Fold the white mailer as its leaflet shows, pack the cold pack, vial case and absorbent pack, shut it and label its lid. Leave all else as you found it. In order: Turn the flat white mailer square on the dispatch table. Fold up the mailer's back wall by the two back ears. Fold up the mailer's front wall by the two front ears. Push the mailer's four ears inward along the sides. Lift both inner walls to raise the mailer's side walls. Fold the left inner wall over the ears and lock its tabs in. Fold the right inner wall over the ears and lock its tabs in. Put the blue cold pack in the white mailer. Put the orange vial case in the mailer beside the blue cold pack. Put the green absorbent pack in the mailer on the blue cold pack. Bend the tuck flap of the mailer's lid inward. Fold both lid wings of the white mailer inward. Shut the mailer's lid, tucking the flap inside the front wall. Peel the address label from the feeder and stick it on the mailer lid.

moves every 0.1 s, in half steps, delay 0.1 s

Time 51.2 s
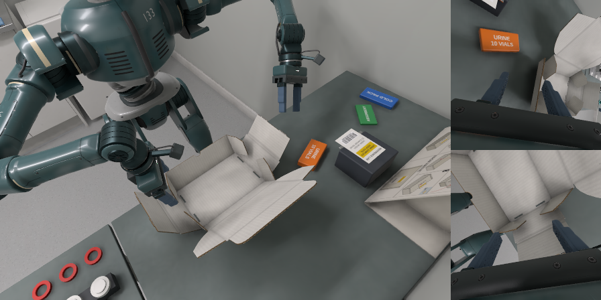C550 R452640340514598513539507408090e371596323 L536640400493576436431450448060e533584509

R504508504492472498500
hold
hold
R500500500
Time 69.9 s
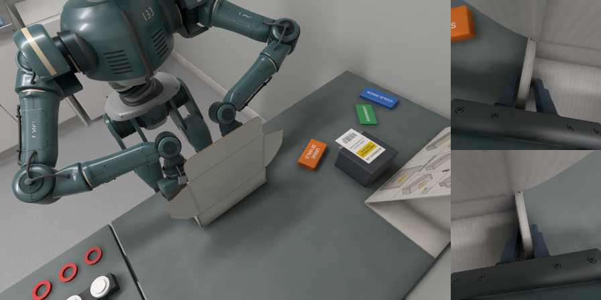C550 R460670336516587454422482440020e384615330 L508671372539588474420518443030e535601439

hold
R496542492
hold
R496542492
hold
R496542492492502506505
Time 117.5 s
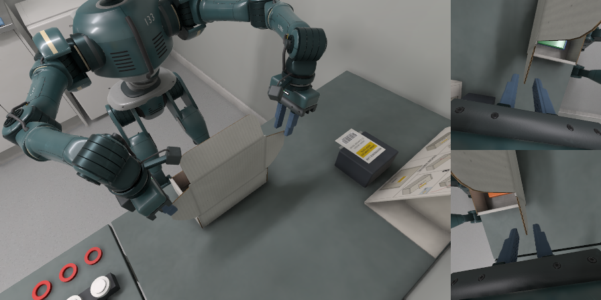C550 R459626318516598514560502420022e388589349 L525626368482598488441499581021e522583447

R504520502 L496520498
hold
L500500500
R500500500500500500480 L500500500500500500480
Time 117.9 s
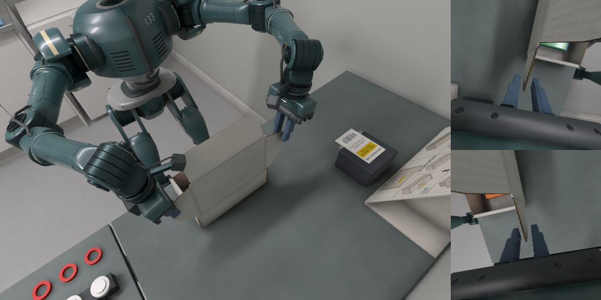C550 R460630318516598514559502419020e388592349 L524630367482598488441499581020e522585447

hold
hold
hold
hold
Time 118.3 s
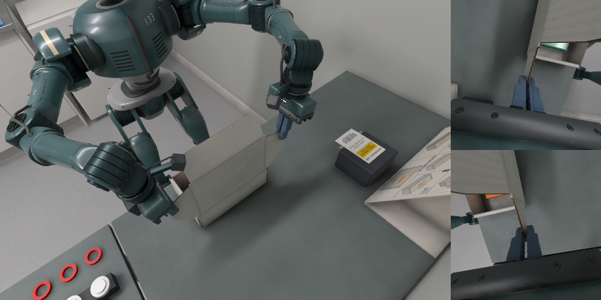C550 R460630318516598514559502419003e388592349 L524630367482598488441498581003e522585447

hold
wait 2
R496500506500512500500 L494500502500488500500
R495500512500528500500 L490500507500472500500
R495500516500540500500 L484498509500460500500
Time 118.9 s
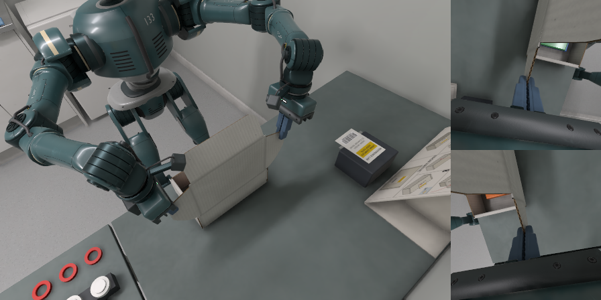C550 R459630319517598514557502418002e387592348 L524630367482598488438498579002e523585448

R495500520500546502500 L481498511500454500500
R495500522500548502500 L479498511500452500500
R495500522498548502500 L479498511500452500500
R497500522500548502500 L478498507500452500500
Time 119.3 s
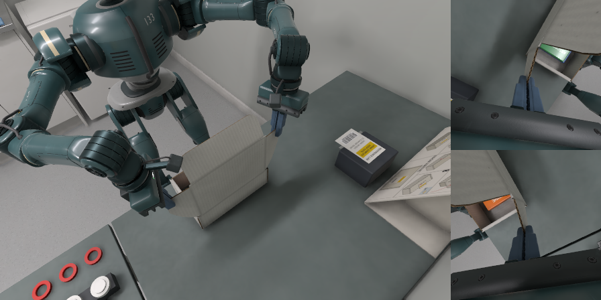C550 R458630322520598507527501404002e379594347 L521630370488598483416499555002e526584454

R499502522500550502500 L476498505500450500500
R503500524500550502500 L476498503500450502500
R505500524500550502500 L476498501500450500500
R505500522500548502500 L476498501498452500500
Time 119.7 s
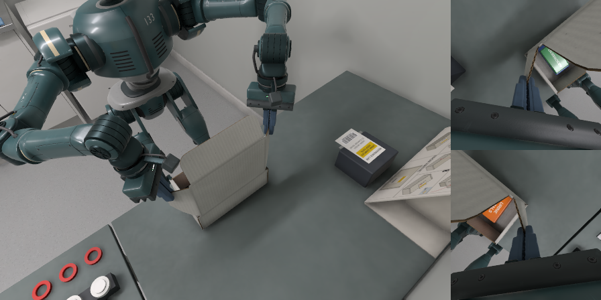C550 R457630327521598499491501400002e375594346 L517630372495598481402499521002e528583457

R505502522500548502500 L476498499498452500500
R507502522500550504500 L476498497500450502500
R509500522500550504500 L478498495500450502500
R511502519500548502500 L480498493500452500500
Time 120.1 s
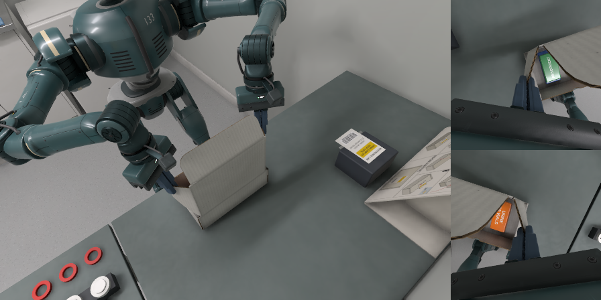C550 R459630331519598491456501410002e376594346 L512630372503598480401499485002e527581456

R513502517500548502500 L480498493498452500500e487482483
R513504519498548500500 L478500495496452498500
R507506522494546496500 L478504497492454496500
R497514522485534489500 L476510505481466489500
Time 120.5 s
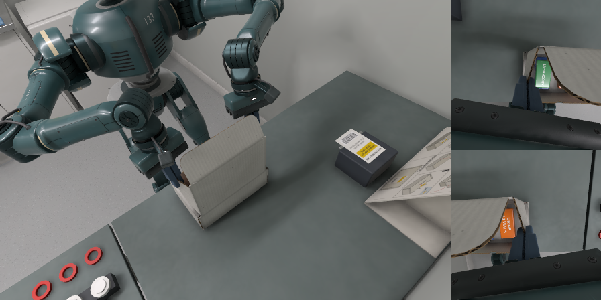C550 R461630336515598484427500431002e380593347 L507630371510598482413500451002e524578453

R489522523477520481500 L477518515473480484500
R483528525471510478500 L479524523469490480500
R479532523469504478500 L479526525467496478500
R479534519467502478500 L481530525467498476500
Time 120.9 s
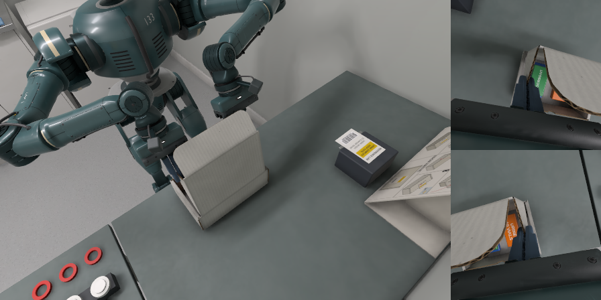C550 R460633341524591466417501444002e374596346 L503633373526591467422499437002e526577456

R481538517467502478500 L483532523469500476500
R483540513467502478500 L487534521469500476500
R485540513467500478500 L489534519469500478500
R485536511471500482500 L489530517473500482500
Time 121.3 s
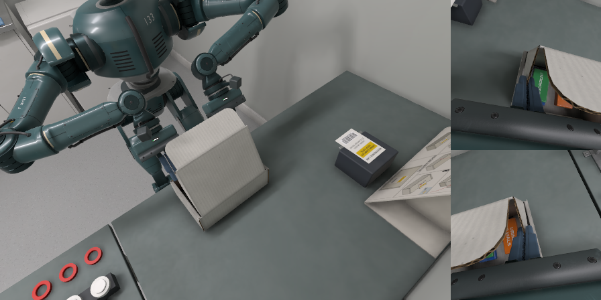C550 R456640346540574446418503443002e365602347 L499640378542573446422499438002e528581459

R486528509477502485500 L491522515477500485500e497522488
R492518502486502493500 L494512508488500493500e498510492
L498504502496500498500
hold
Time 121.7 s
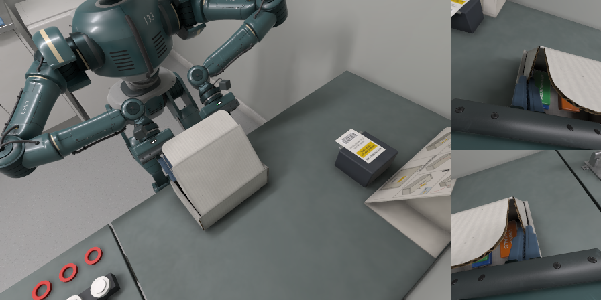C550 R454645349549558435419503441002e362608348 L497645381549558435421498438002e528586456

hold
R498504496498504500524
hold
hold
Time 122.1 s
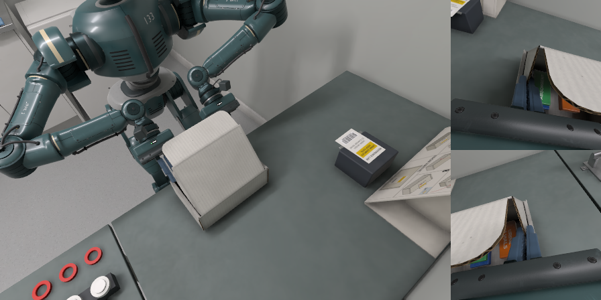C550 R454646349548558435418503442009e362609348 L497646381549558436421498438002e528586456

hold
hold
hold
R498496502
R487486513
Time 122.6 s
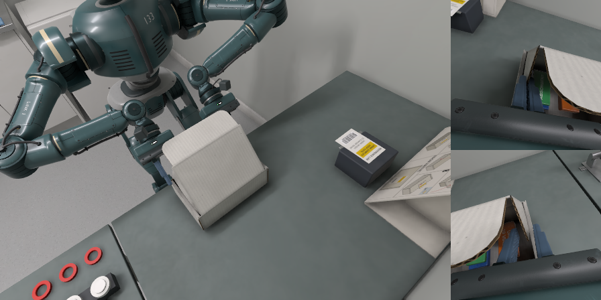C550 R454646349548558434418502443026e362609348 L497645381549559436421498438002e528586457

R475474523
R474472528
R479478525
R483488511
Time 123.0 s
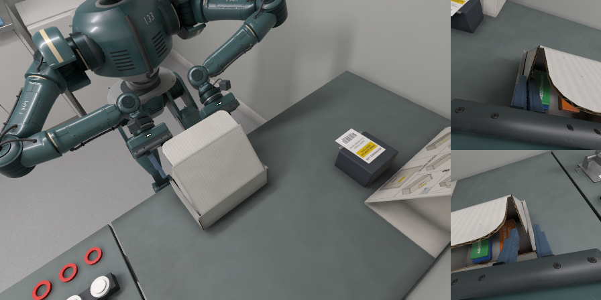C550 R450642353548558434418503443026e361608348 L497645381549559436421498438002e528586457

R482492495502500502500
R469488476515500511500
R458478460529500522500
R463462442542498532500
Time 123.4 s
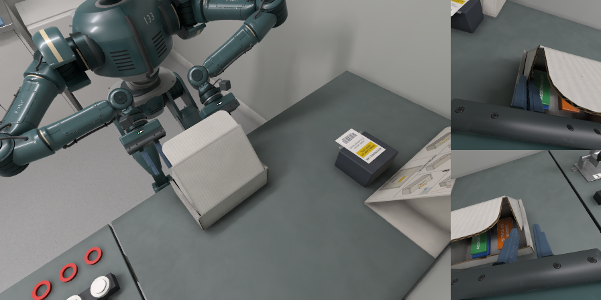C550 R445639352546562436418502443026e356605348 L497645381549559436421498438002e528586457

R480446433548498537500
R502440436552496537500
R521442447552494537540
R548456469548494533540
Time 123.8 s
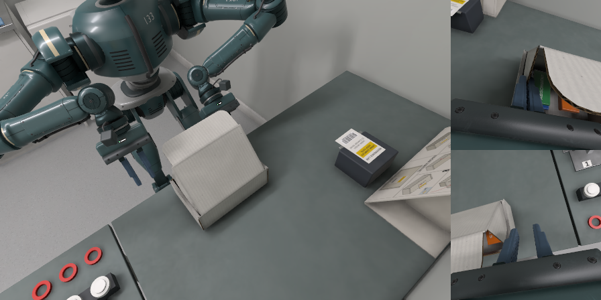C550 R440629338527588462418500442026e353594347 L497645381549559436421498438002e528586457

R576470490542496530540
R588486505536498526540
R591500517529498522540e638472526
R590514527525498521540e631474541
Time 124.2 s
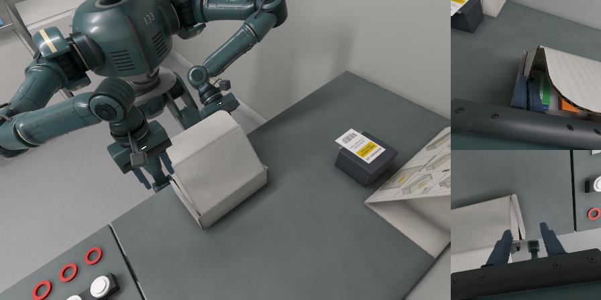C550 R455622334506600493420501440054e379587347 L497645381549559436421498438002e528586456

R590532539519500515540e621496547
R587552549513500511534
R573560548508500508500
R553556543504500504500
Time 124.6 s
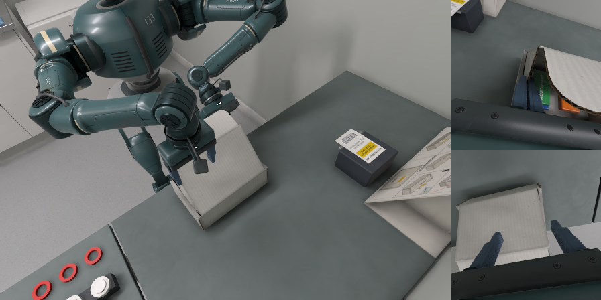C550 R474628342493599509421500439090e406585357 L497645381549559436421498438002e528586457

R524546533502500502500
R501538522 L500498500498500500524
R495522510
hold
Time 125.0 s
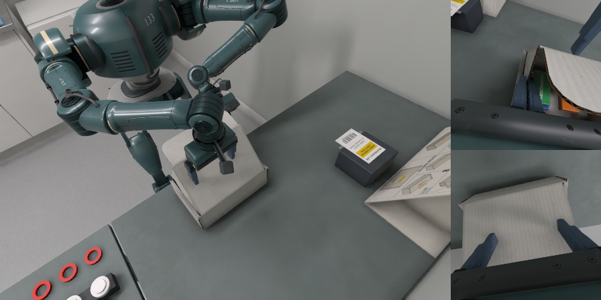C550 R480638350491599511421500438106e412590361 L497645381549559436421498438003e528586457

hold
hold
hold
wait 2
L491488517
